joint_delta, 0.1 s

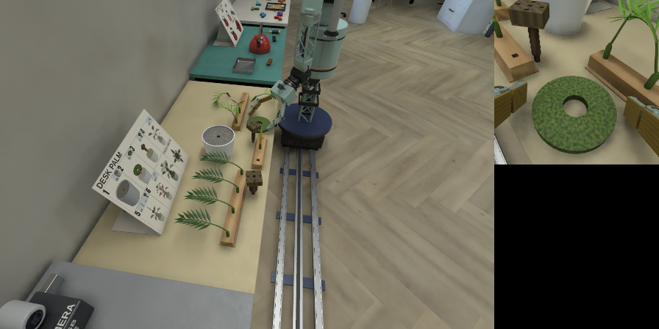R joints -79 69 120 -150 62 5, 338 782 749, 57 59 -58, 72 -70 0, 155. Torso joints 193. Base. Camera 241 1909 1583, 9 -68 -72, -99 -16 2

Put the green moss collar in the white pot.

R500500500500500500460 B500500500
